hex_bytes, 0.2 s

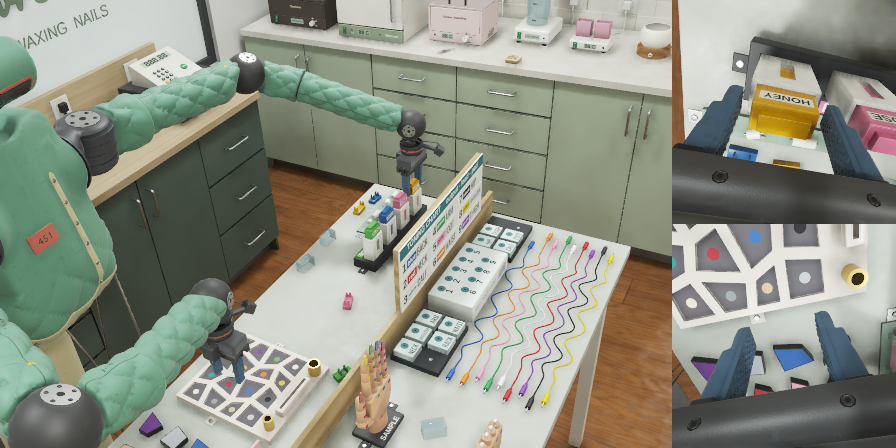R -329 1097 1043, 0 100 0, 86 0 -52, 50. L 137 1129 1798, 0 100 0, -53 0 -85, 65. Base. Camera 1246, -5 57 82, 100 9 0

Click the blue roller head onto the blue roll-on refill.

8008008008008008008AA7F67FC7FE800800800679800800800
